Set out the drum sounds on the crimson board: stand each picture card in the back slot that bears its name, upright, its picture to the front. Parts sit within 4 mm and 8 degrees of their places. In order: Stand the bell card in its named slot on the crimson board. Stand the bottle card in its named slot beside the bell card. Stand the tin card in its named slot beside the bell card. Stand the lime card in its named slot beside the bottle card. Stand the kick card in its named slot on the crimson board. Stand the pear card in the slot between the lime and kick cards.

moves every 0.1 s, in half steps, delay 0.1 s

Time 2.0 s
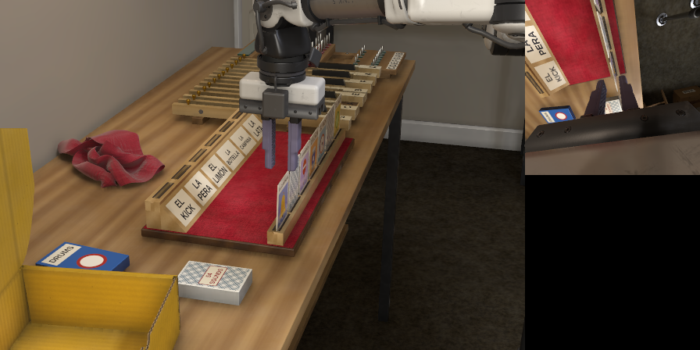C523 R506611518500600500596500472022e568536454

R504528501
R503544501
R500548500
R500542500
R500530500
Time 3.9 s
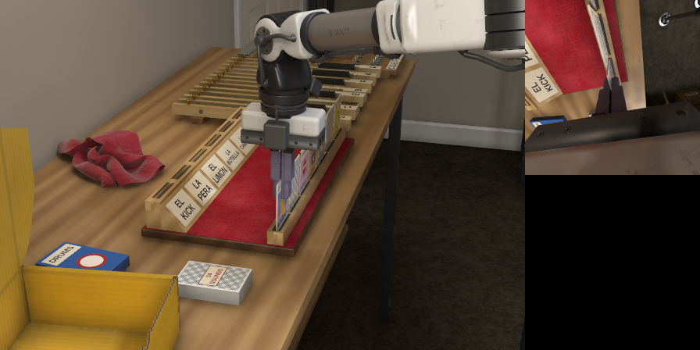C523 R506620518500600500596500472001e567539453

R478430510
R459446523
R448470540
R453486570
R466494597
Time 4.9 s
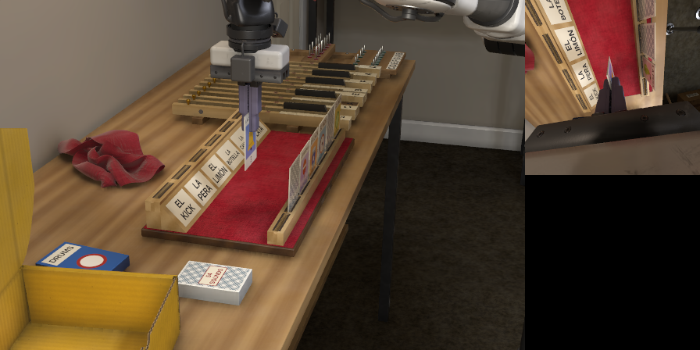C523 R494607551500600499596500472001e534532474

R491500618
R490500616
R490500616
R490500616
R490500616
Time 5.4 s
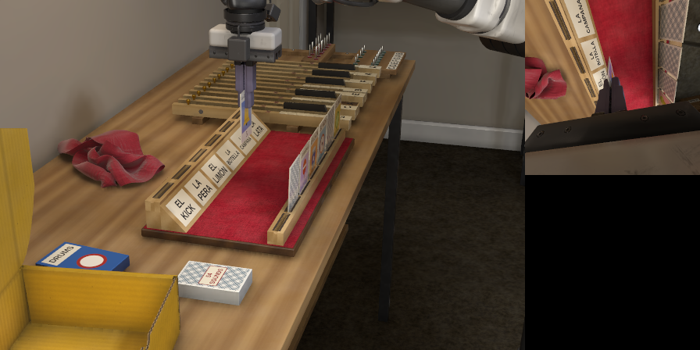C523 R491607580500600499596499472001e516533498

R479504609
R467510599
R457514570
R456516543
R468512518503498501500
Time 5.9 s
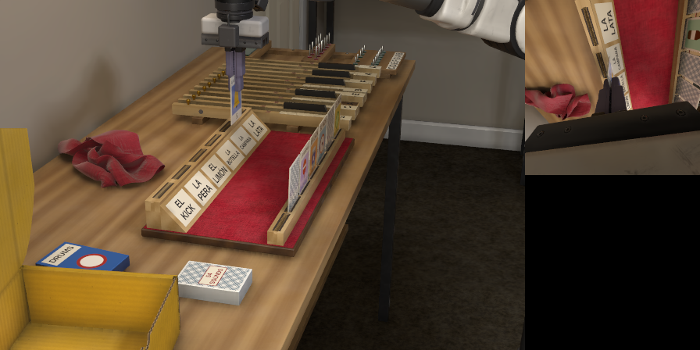C523 R484609603500600499596499472001e507537518

hold
hold
hold
hold
R501504497
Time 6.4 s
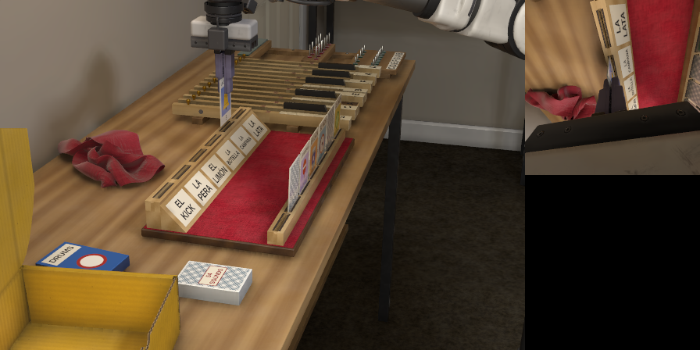C523 R481610605500600500596500473001e506537519

R502510495
R502516495
R501520497499502498500
R500522500
R500522500500500500500
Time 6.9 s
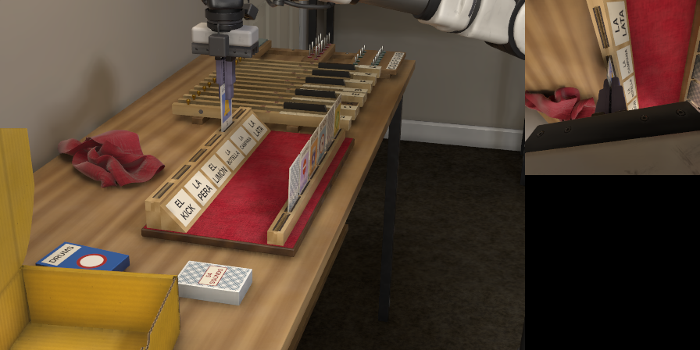C523 R482614604500600500596500472001e506539518

R500518500
R500512500
hold
hold
R500504500500500500521
hold
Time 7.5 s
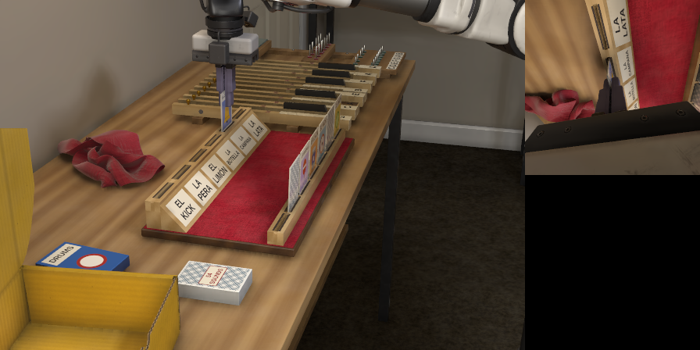C523 R482616604500600500596500472001e506540518

hold
hold
hold
R500498500
hold
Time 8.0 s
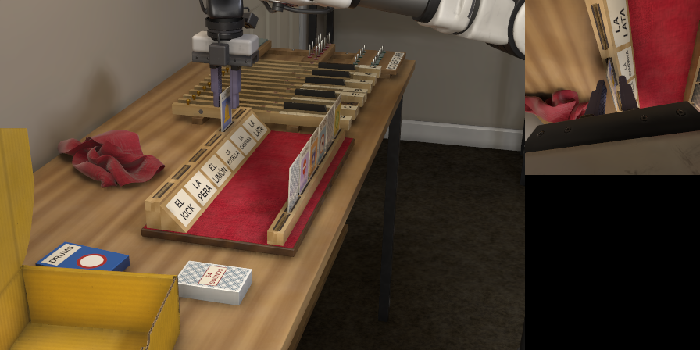C523 R482617604500600500596500472022e506540518

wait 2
R500478500
R502456499
R506434500
R516432497
R538452493
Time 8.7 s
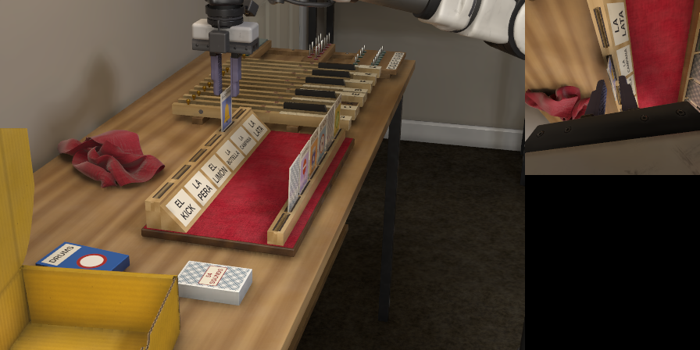C523 R483607604500600500596500472022e507535517

R562480489
R586504486
R600516482e504518469
R606522482e501528466
R606522482
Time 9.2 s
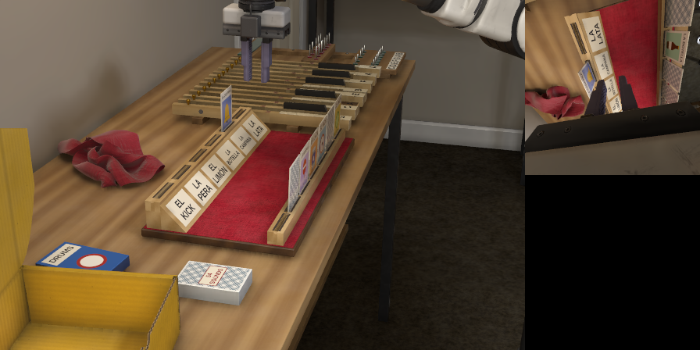C523 R501605601499600500596500472022e510535510

R604522482
R602520483
R588518486
R567514487
R538508493
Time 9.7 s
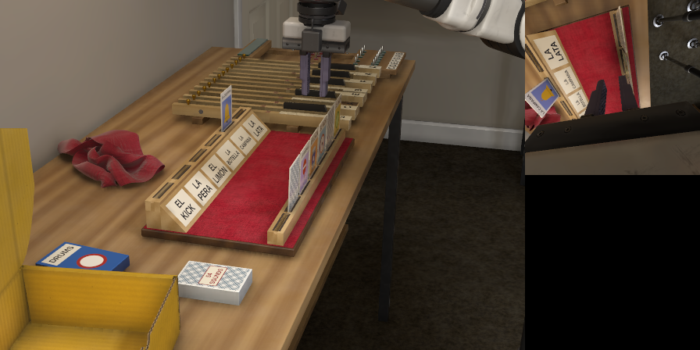C523 R525610596499600500596500472022e511533508

hold
hold
hold
hold
R501514497
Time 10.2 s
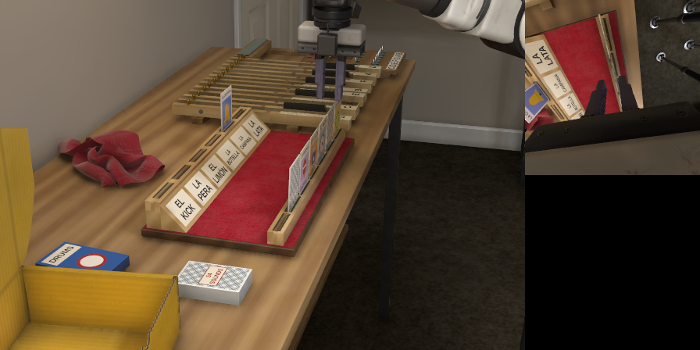C523 R529610595500600500596500472022e511533509

R502530495
R502546495
R501552497
R500546500
R500532500
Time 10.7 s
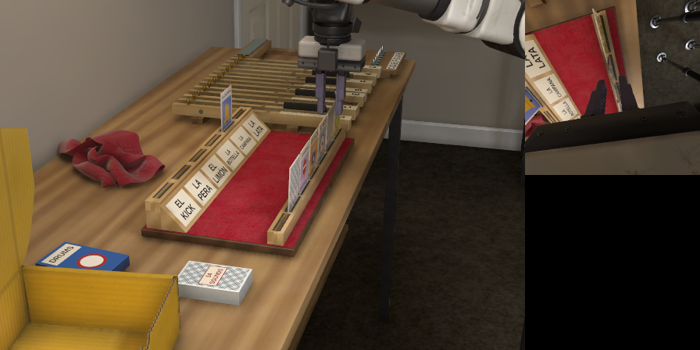C523 R529620595500600500596500472022e509538510

R500516500
hold
hold
R500500500500500500478
hold
hold
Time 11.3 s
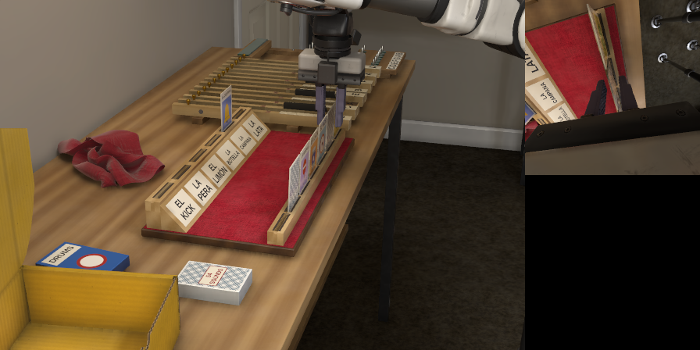C523 R529623595500600500596500472022e508539510

hold
hold
hold
hold
hold
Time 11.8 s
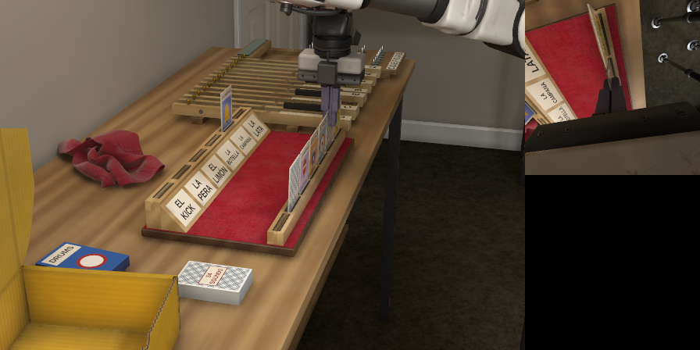C523 R529623595500600500596500472001e508539510

R500478500
R498456501
R491434503
R480432505500498500500
R458446506500480500500
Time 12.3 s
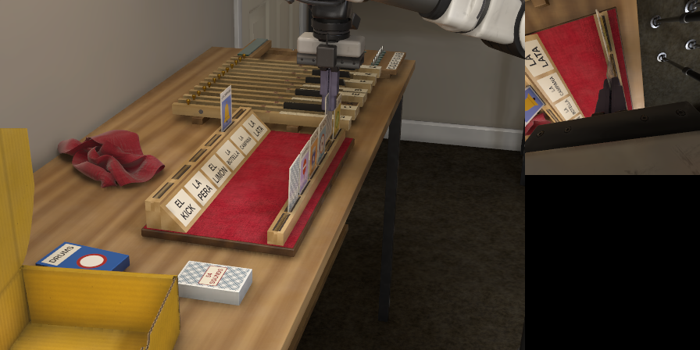C523 R527612595500600500596500473001e511534508

R441468508501456497500
R437486503501428497500e500510489
R445494494500408500500e498520488
R451498488500398500500e504506486
R455500486500396500500e509488488
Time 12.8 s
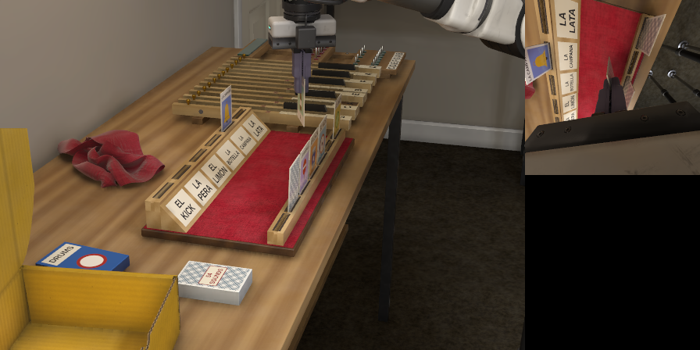C523 R513607595501600500594499534001e511534505

R454500484500396500500e511480490
R455500482500396500500e505506483
R455500482501396502500e502516482
R457502481500396500500
R455500482500396500500
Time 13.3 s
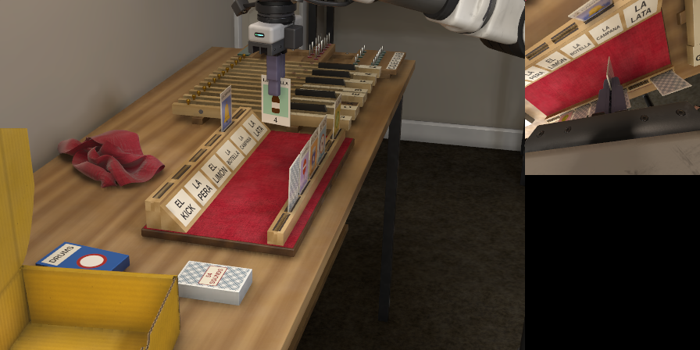C523 R502607591501600500533500595001e513534502

R456498484500396500500e506488494
R456500484500396500500e500512489
R456502484500396500500e499514492
R454504484500396500500e501500497
R455502486500396500500e504484505
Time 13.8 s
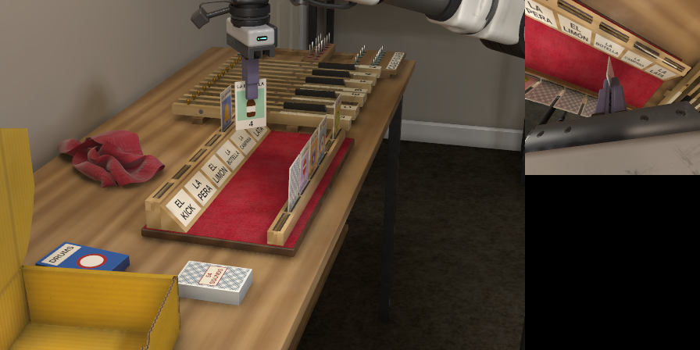C523 R491608587501600500446500584001e514534500

R452504491500396500500e501486508
R447508495500402500500
R445512500500428500500
R449514505500458500500
R467510503
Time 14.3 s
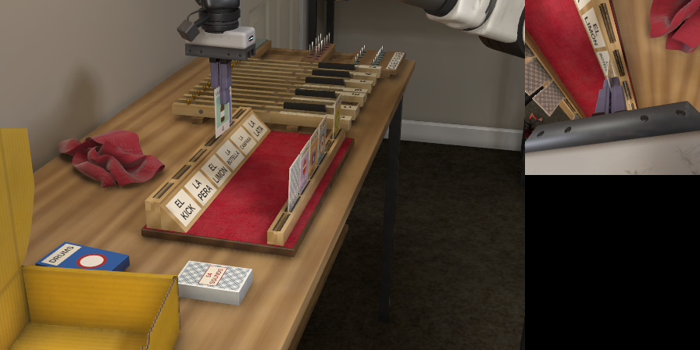C523 R478610586501600500405501530001e512533504

R486504503501496502500
hold
hold
hold
R500506500
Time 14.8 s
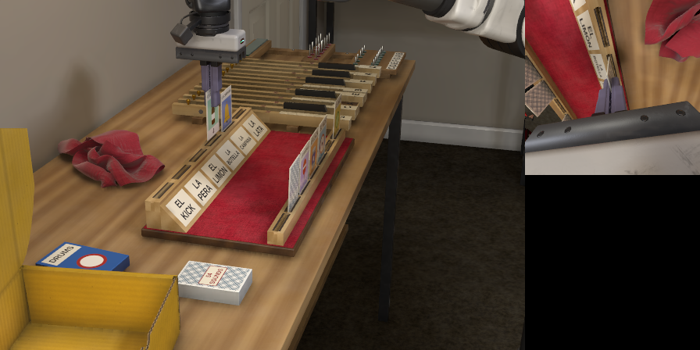C523 R477610587500600500404500528001e512533505

R500510500
R500516500
R500518500
R500522500500498500500
R500522500
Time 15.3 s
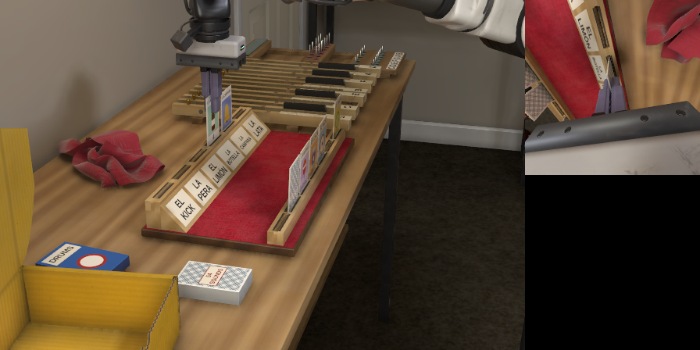C523 R477614587500600500404500528001e511535505

R500518500
R500512500
hold
hold
R500502500500500500521
hold
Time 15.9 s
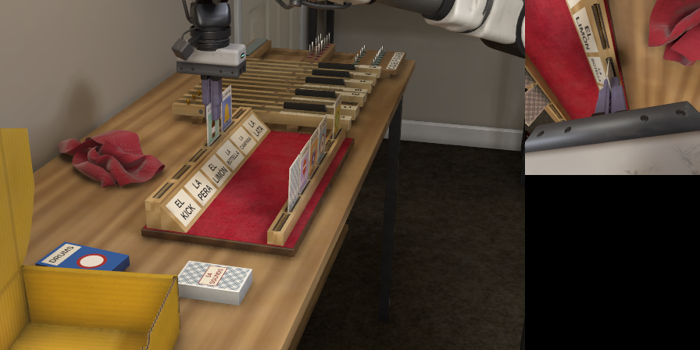C523 R477617587500600500404500527001e511536505

hold
hold
hold
hold
hold
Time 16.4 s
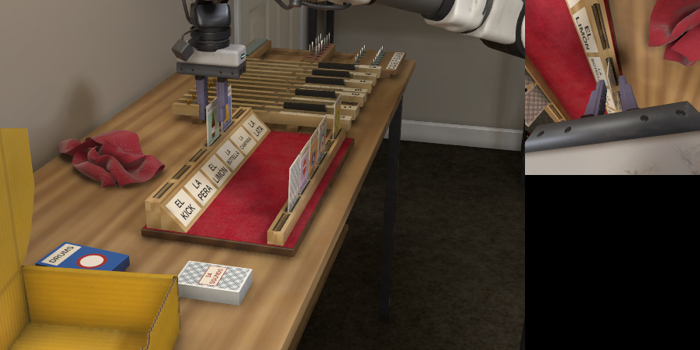C523 R477617587500600500404500527022e511536505

hold
R500478500
R502454499
R505434496
R516432492
R536454481e517496469
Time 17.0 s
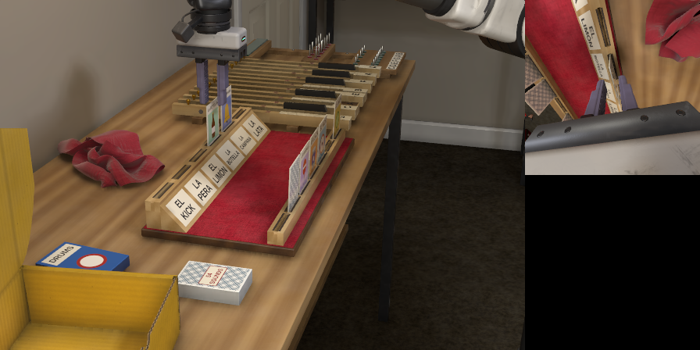C523 R478606586500600500404500527022e514531504

R560480470e519512451
R578506457e526512442
R591516453e536494441
R597522451e541492441
R597522451e543492442
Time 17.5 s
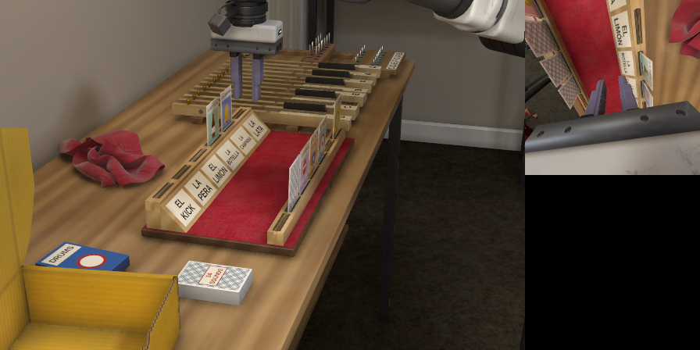C523 R497606576500600500404500527022e521531490

R597522451e545494446
R595522451e545496452
R581518459e539498461
R561514468
R534508482
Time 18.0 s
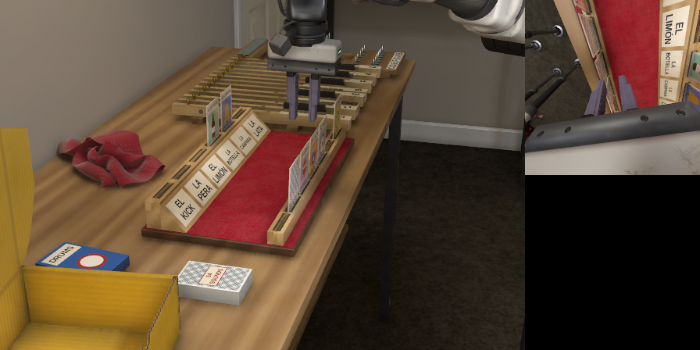C523 R518610565500600500404500527022e531530478

hold
hold
hold
hold
R500514500
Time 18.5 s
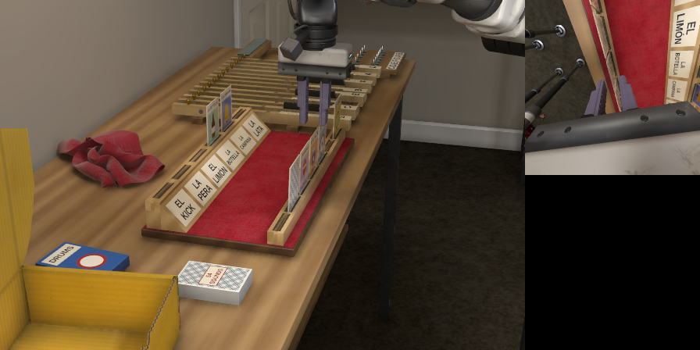C523 R520611564500600500404500527022e532530477

R500528500
R500544500498502501500
R500550500
R500546500500500500500
R500532500
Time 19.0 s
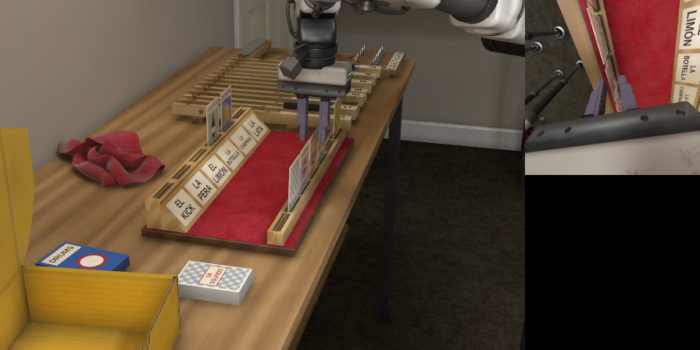C523 R520621564500600500404500528022e529534479

R499516498
hold
hold
R501500502500500500478
hold
R500500500
